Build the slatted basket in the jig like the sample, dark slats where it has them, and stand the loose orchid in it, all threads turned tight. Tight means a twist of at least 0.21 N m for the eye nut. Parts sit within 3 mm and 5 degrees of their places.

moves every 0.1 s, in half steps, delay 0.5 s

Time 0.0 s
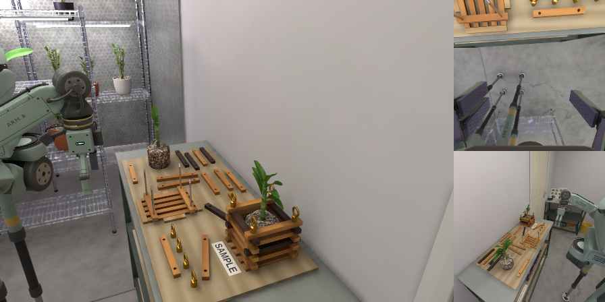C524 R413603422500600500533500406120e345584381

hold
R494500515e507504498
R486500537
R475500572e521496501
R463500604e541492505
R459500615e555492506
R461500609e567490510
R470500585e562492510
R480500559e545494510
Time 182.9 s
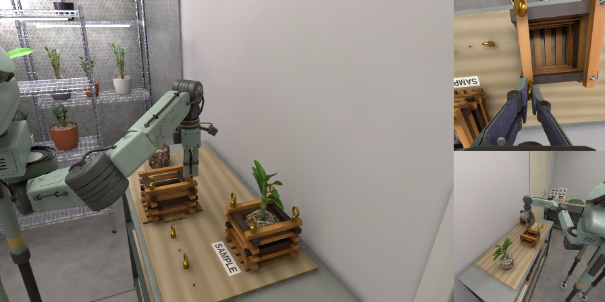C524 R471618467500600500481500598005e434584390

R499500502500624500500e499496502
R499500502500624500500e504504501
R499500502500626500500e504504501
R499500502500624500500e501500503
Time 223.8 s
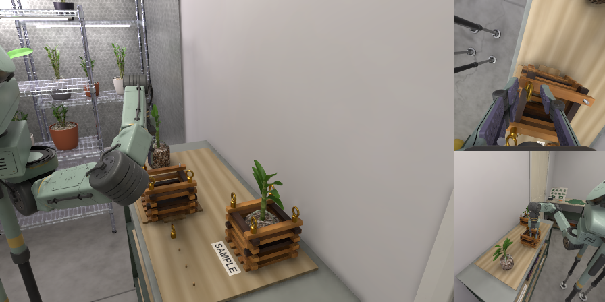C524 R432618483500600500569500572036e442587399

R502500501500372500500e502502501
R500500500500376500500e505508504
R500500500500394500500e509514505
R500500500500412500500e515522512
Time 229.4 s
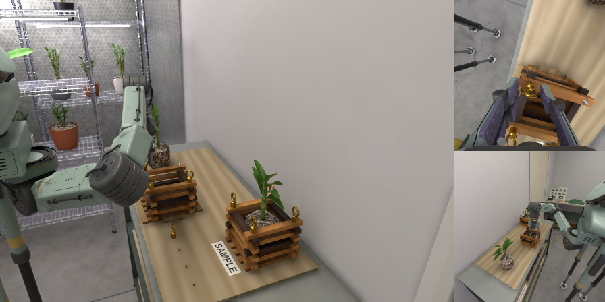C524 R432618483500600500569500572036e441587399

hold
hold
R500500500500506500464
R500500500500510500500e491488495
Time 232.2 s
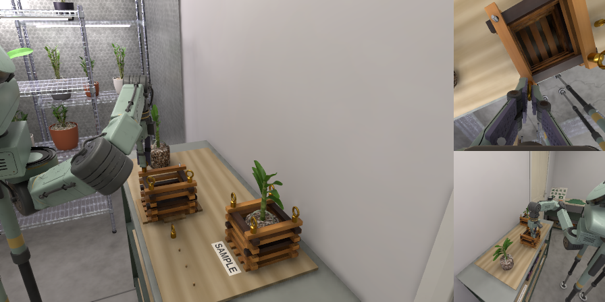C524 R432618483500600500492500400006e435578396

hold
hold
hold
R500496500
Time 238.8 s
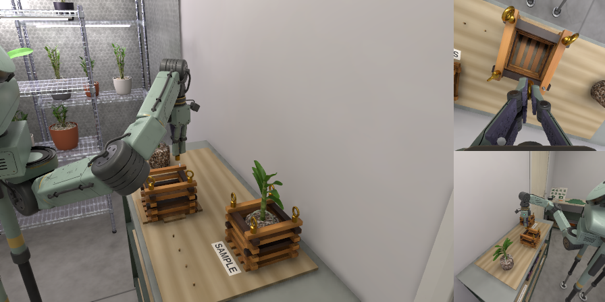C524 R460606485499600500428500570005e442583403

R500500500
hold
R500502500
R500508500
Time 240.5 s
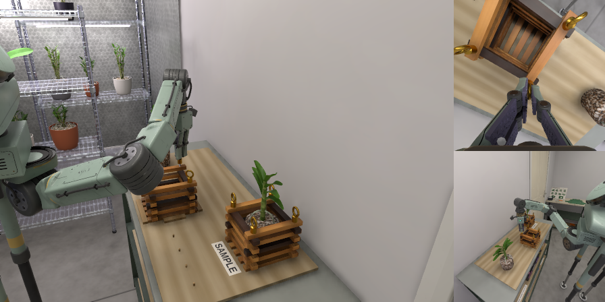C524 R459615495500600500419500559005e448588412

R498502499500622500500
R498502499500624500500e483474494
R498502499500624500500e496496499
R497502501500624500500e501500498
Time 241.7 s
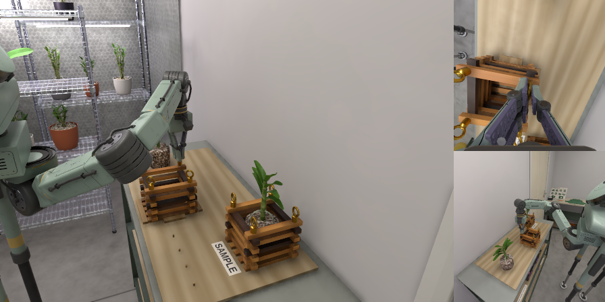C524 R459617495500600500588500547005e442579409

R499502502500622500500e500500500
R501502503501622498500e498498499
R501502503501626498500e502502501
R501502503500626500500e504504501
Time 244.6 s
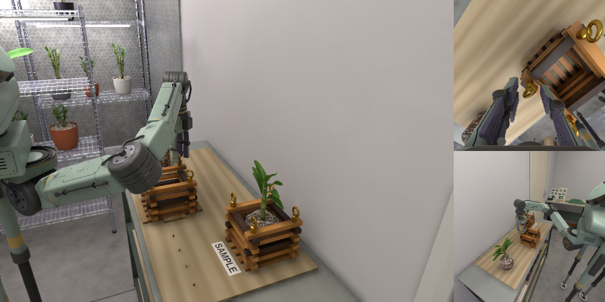C524 R459617495500600500470500404036e447587411

R500500500500374500500e498498499
R500500500500374500500e500502500
R501500498500376500500e502504501
R501500498500376500500e500500500
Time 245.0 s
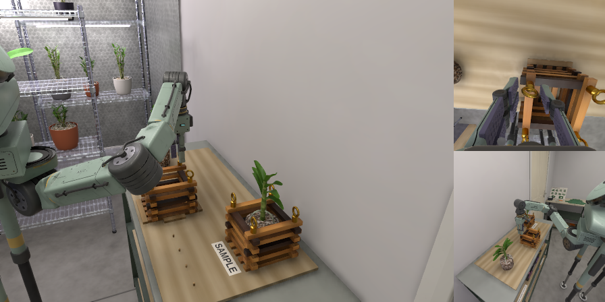C524 R459617495500600500556500417036e447587411

R500500500500376500500e500498500
R500498500500374500500e498496499
R500500500500372500500e498496499
R502500501500374500500e502506501
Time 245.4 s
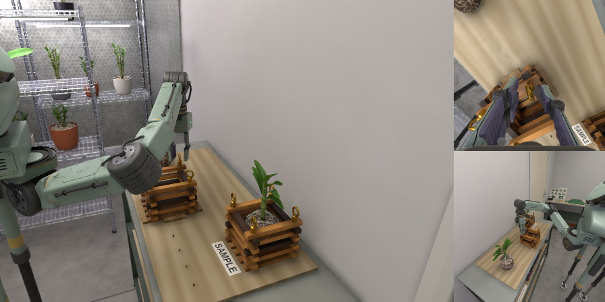C524 R459617495500600500600500491036e447587411

R500500500500372500500e500500500
R500500500500374500500e504506501
R500500500500374500500e501500498
R502500501500374500500e497494497
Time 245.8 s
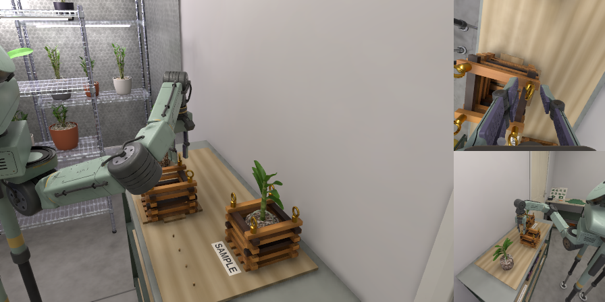C524 R459617495500600500570500572036e447587411

R502500501500376500500e499500497
R500500500500394500500
R500500500500416500500e514530507
R500500500500450500500
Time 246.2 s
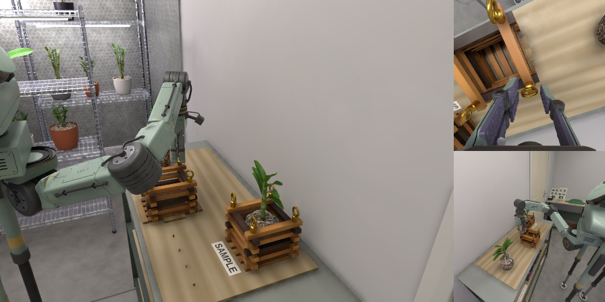C524 R459617495500600500488500599036e447587411

R500500500500482500500
R500500500500496500500
hold
hold
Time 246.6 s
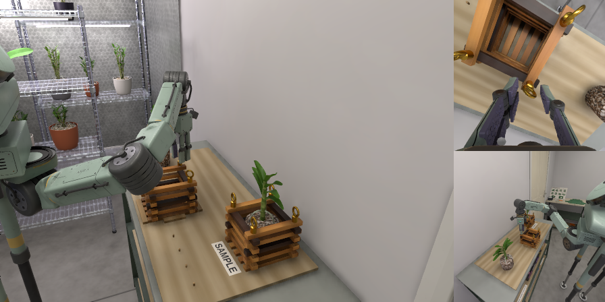C524 R459617495500600500418500558036e448589412

R500500500500504500464
R500500500500510500500
R500500500500522500500e493488495
R498500499500536500500
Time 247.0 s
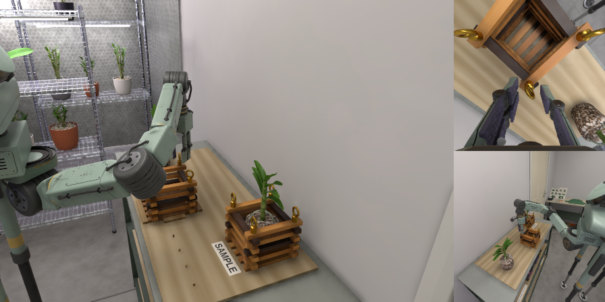C524 R459617495500600500407500538036e449591413

R500500500500558500500e488476491
R500500500500578500500
R500500500500602500500e477458487
R498500499500614500500e471450487
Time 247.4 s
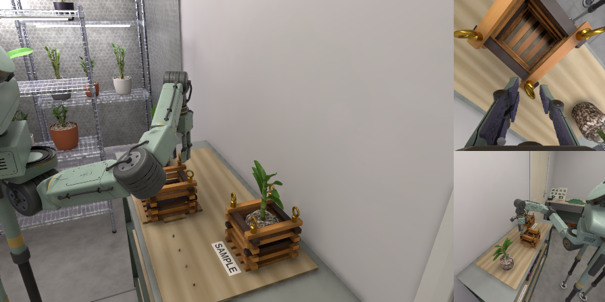C524 R459617495500600500409500541032e449591412

R498500499500624500500
R498500499500624500500e487478495
R498500499500626500500e500500500
R497500501500624500500e500500500
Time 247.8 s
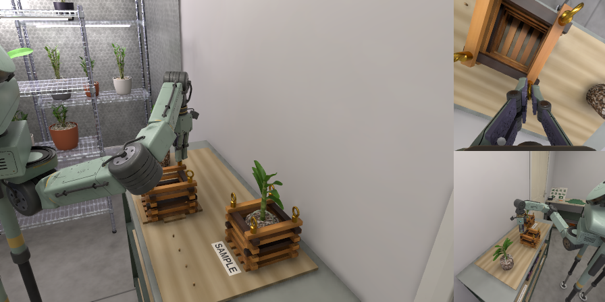C524 R459617495500600500431500572006e447587411

R497500501500624500500e496496499
R497500501500624500500e502502501
R497500501500624500500e504506501
R497500501500624500500e500500500
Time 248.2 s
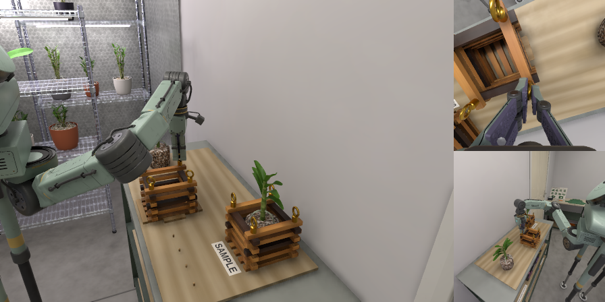C524 R459617495500600500507500600005e442578409

R497500501500624500500e502504501
R499500502500626500500e499498502
R499500504500622500500e499496502
R499500502500626500500e502502501
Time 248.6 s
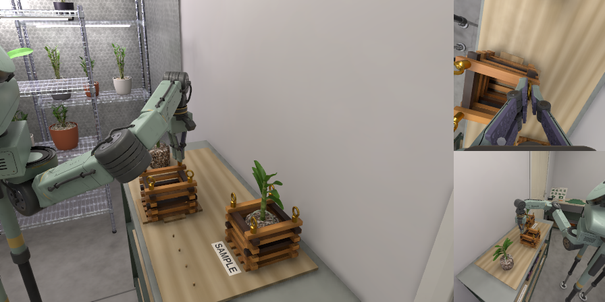C524 R459617495500600500582500557005e442579409

R499500502500626500500e504506501
R499500502500624500500e499500502
R499500502500624500500e500500500
R501500503500624500500e500498500
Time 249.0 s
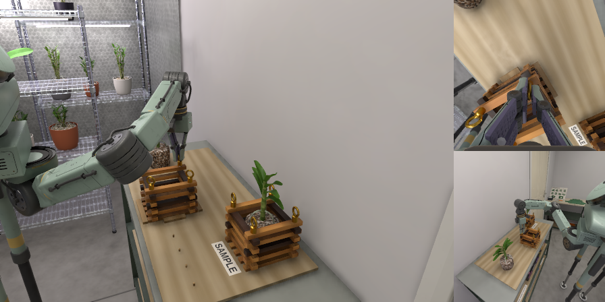C524 R459617495500600500597500474005e442579409

R501500503500626500500e500498500
R501500503500626500500e504504501
R502500501500624500500e498498499
R502500501500622500500e498498499
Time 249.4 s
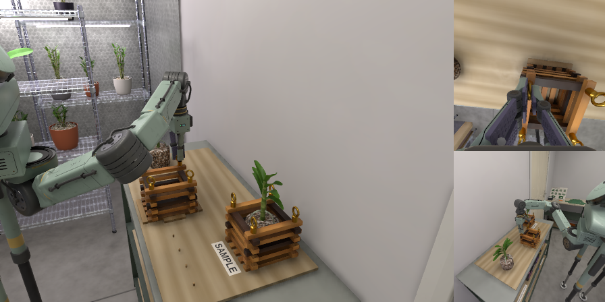C524 R459617495500600500541500409005e442579409

R502500501500614500500
R500500500500596500500
R500500500500560500500
hold
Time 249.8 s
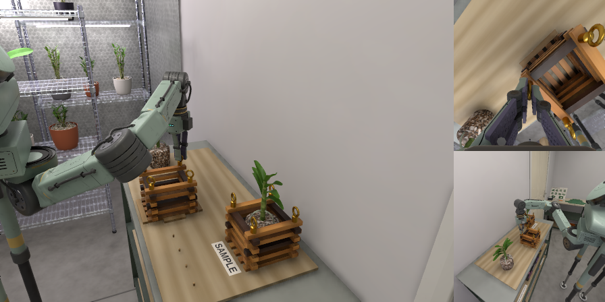C524 R459617495500600500455500411005e442579409

hold
R500500500500500500500
R500500500500500500530
R500500500500498500500
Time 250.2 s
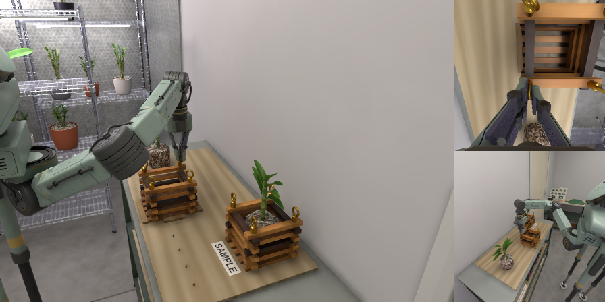C524 R459617495500600500405500469005e440576409

R500500500500494500500
R500500500500482500500
R500500500500466500500
R500500500500438500500
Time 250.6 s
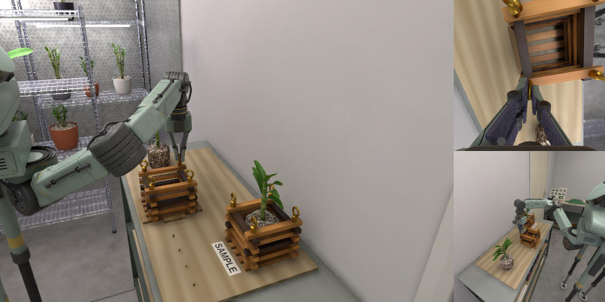C524 R459617495500600500402500478005e439574409

R500500500500414500500
R499500502500392500500e527544508
R500500500500382500500
R500500500500374500500e518534509
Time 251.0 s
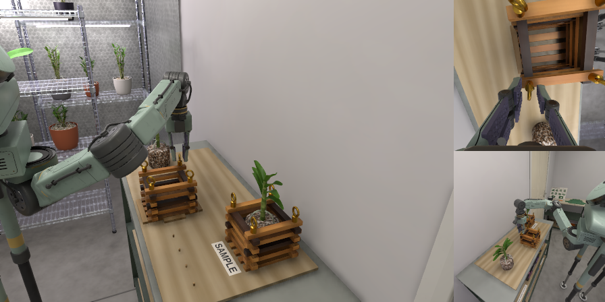C524 R459617495500600500405500470029e440575409

R500502500500374500500e511520506
R500500500498372499500e500500500
R498500499500376500500e498496499
R500500500500374500500e497496497
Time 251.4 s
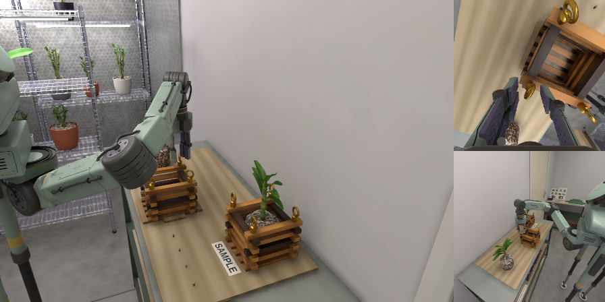C524 R459617495500600500441500420036e445583410

R500500500500372500500e498498499
R500500500500374500500e502504501
R498500499500374500500e500500500
R500500500500376500500e502504501
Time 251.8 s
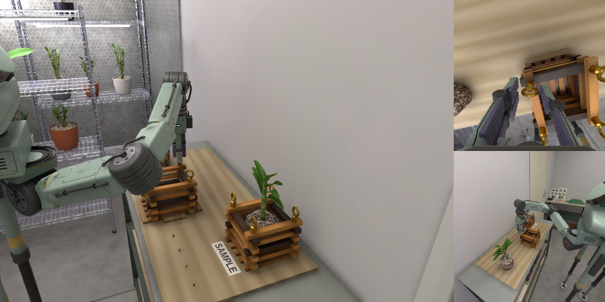C524 R459617495500600500525500403036e447587411

R500500500500372500500e500500500
R500500500500374500500e497494497
R501500498500372500500e499500497
R501500498500374500500e499498497
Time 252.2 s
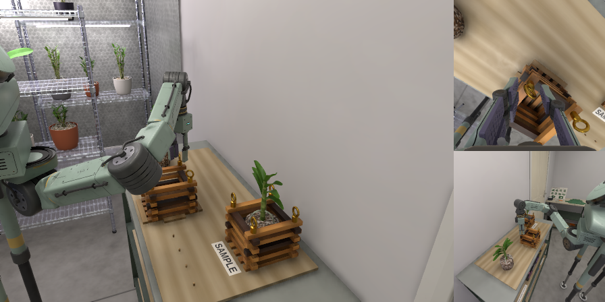C524 R459617495500600500591500458036e447587411

R502502501500372500500e502504501
R500500500500376500500e500500500
R500500500500374500500e500502500
R500498500500374500500e500500500
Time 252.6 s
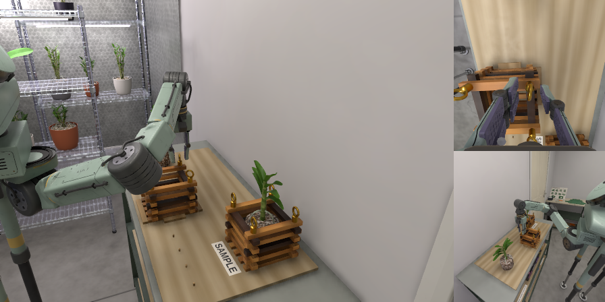C524 R459617495500600500590500544036e447587411

R500500500500374500500e498496499
R500500500500374500500e499498497
R502500501500376500500e501502498
R502500501500390500500e507514505
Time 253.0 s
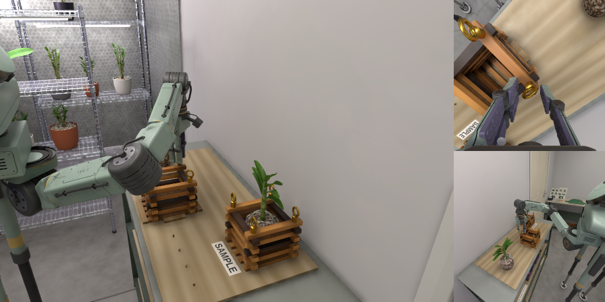C524 R459618495500600500522500598036e447587411

R500500500500416500500
R500500500500452500500
R500500500500480500500
hold
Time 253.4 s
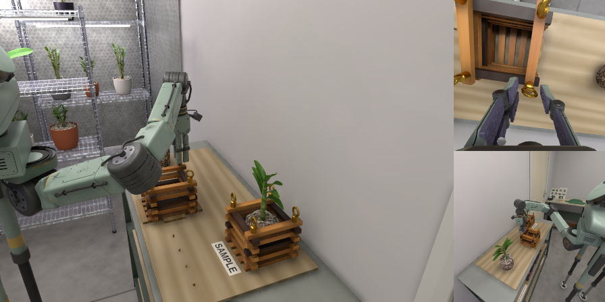C524 R459617495500600500438500578036e447587411

hold
R500500500500504500464
R500500500500510500500
R500500500500522500500e493486495
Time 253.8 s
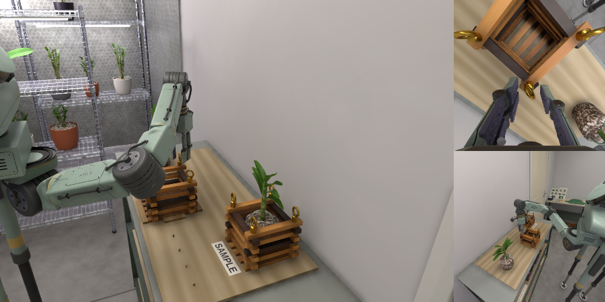C524 R459617495500600500408500538036e449591412

R500500500500536500500
R500500500500558500500e488476491
R500500500500578500500e483470487
R498500499500600500500e477458487
R498498499500616500500e471450487
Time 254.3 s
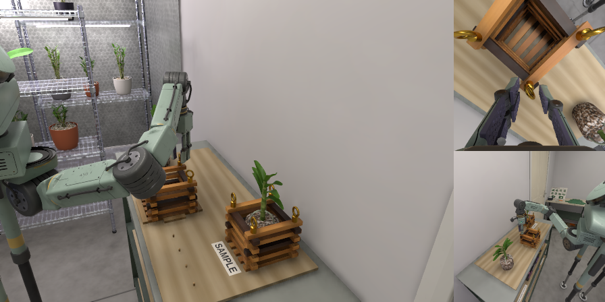C524 R459617495500600500409500541029e449591412

R498500499500624500500e481468493
R498500499500624500500
R498500499500624500500e496494499
R498500499500626500500e502504501
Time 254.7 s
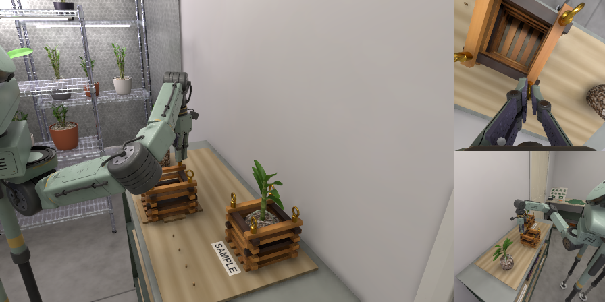C524 R459618495500600500430500572006e446586411

R498500499500624500500e502504501
R497500501500624500500e502502501
R497500501500626500500e500498500
R497500501500626500500e497496501
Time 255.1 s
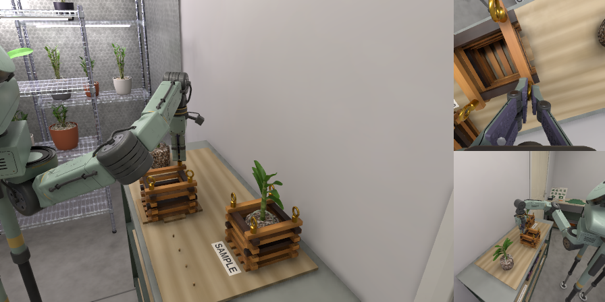C524 R459618495500600500507500600005e442579409

R497500501500624500500e500500500
R497500501500626500500e504506501
R497500501500624500500e502502501
R499500502500624500500e502502501
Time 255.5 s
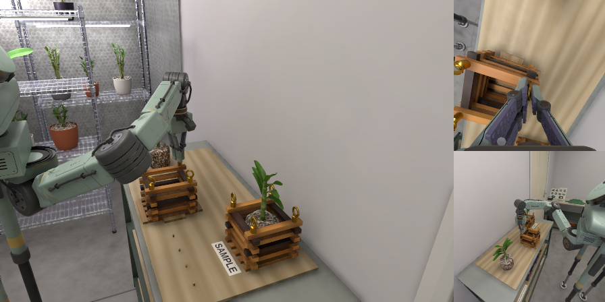C524 R459618495500600500581500558005e442579409

R499500502500624500500e500500500
R499500502500624500500e497496501
R499500502500626500500e500502500
R499500502500626500500e504506501
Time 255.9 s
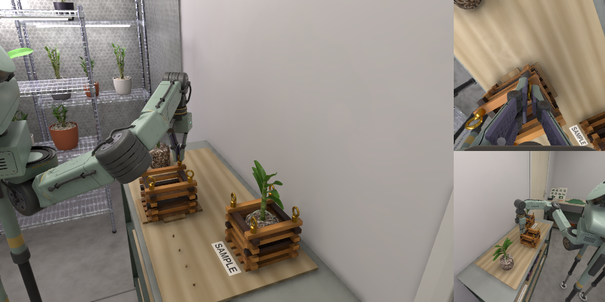C524 R459618495500600500596500473005e442579409

R499500502500626500500e502502501
R500500500500626500500e502502501
R500500500500628500500e500500500
R500500500500624500500e496496499
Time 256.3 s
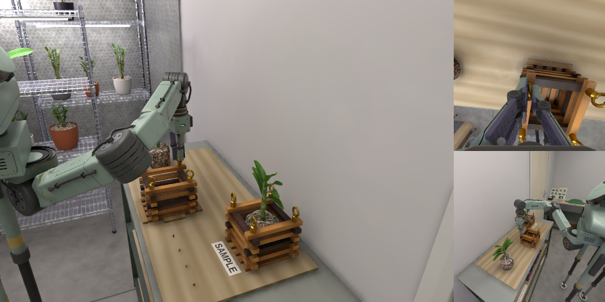C524 R459618495500600500541500409005e442578409

R500500500500612500500
R500500500500596500500
R500500500500558500500
hold
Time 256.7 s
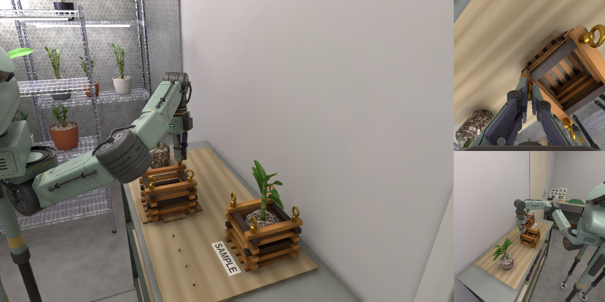C524 R459618495500600500456500410005e442579409

hold
hold
R500500500500498500530
R500500500500494500500
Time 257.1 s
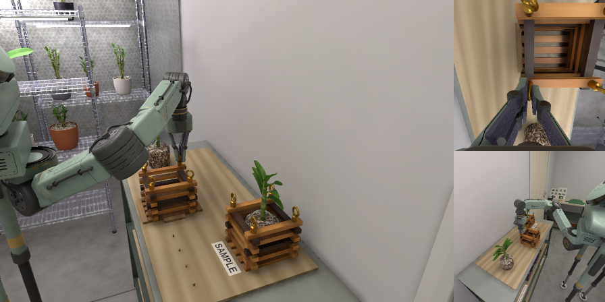C524 R459618495500600500405500469005e440576409

R500500500500482500500
R500500500500464500500
R499500502500438500500
R499500502500414500500e522534504
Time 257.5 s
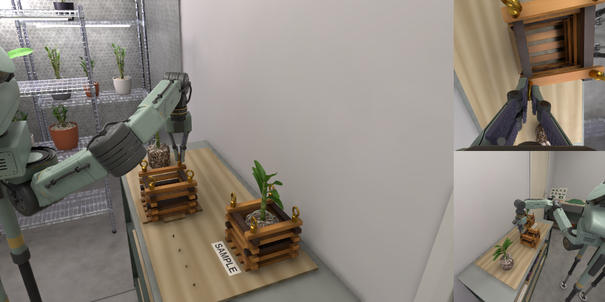C524 R459618495500600500402500478005e439574409

R500500500500394500500
R500500500500382500500
R500500500500374500500e520536510
R500502500500374500500e509514505
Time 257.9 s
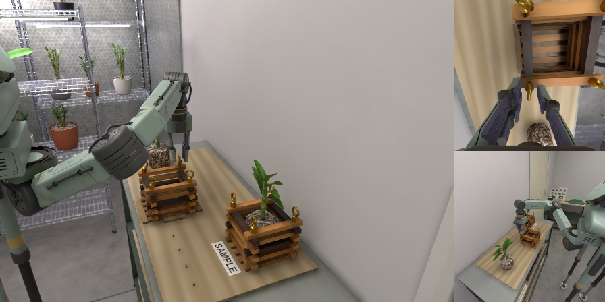C524 R459618495500600500408500461030e441576409

R498500499498376499500e500498500
R498500499500372500500e503506503
R500500500500374500500e498500499
R500500500500376500500e500502500
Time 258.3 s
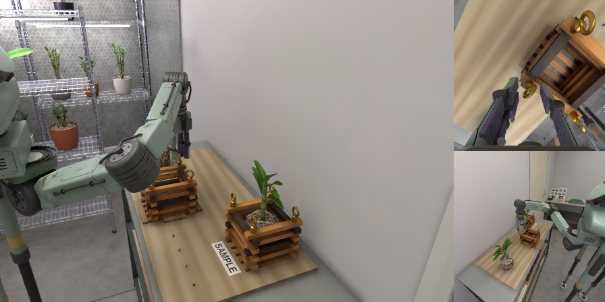C524 R459618495500600500460500408036e446585410

R500500500500372500500e500498500
R500500500500374500500e500500500
R501500498500376500500e501502498
R501500498500376500500e498496499
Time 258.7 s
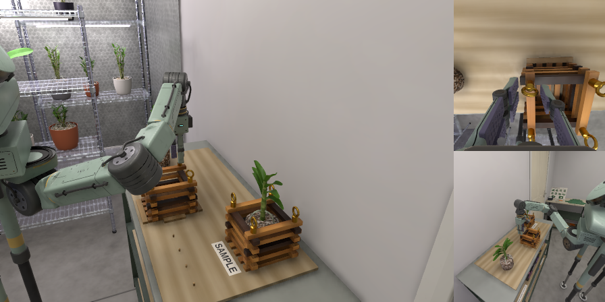C524 R459618495500600500546500411036e447587411

R500500500500376500500e498496499
R500500500500372500500e500502500
R500500500500374500500e500500500
R500500500500374500500e504506501
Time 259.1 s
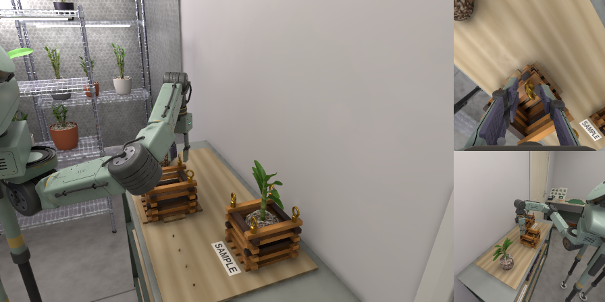C524 R459618495500600500598500480036e447587411

R500500500500372500500e499498497
R500500500500374500500e497494497
R502500501500374500500e499500497
R500500500500374500500e500500500
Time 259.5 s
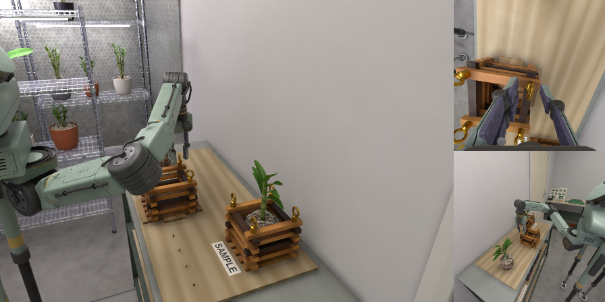C524 R459618495500600500578500563036e447587411

R502502501500374500500e502506501
R500500500500380500500e499498497
R500500500500394500500e504508501
R500498500500412500500
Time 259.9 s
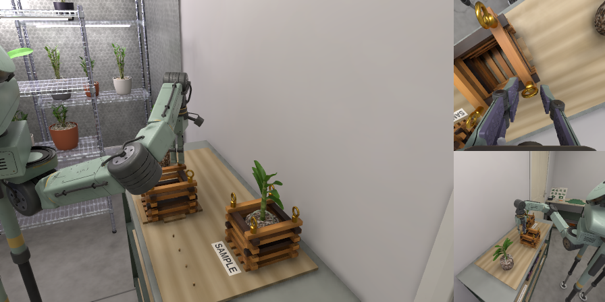C524 R459618495500600500500500600036e447587411

R500500500500448500500
hold
R500500500500498500500
hold
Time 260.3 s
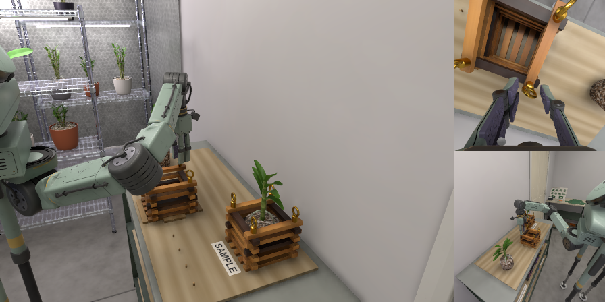C524 R459618495500600500424500565036e447588411

R500500500500502500464
R500500500500504500500e497494497
R500500500500508500500e495490496
R500500500500520500500e495490496
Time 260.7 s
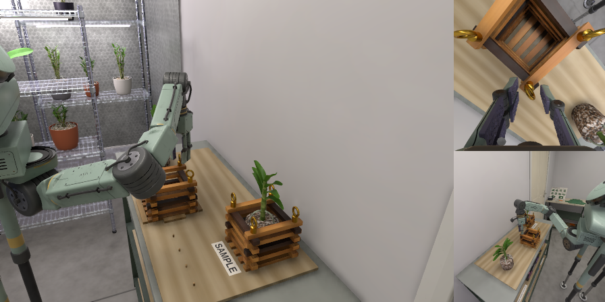C524 R459618495500600500408500538036e449591412

R500500500500534500500
R500500500500554500500e488476493
R500500500500576500500
R500500500500596500500e478460490
R500500500500612500500e473454488
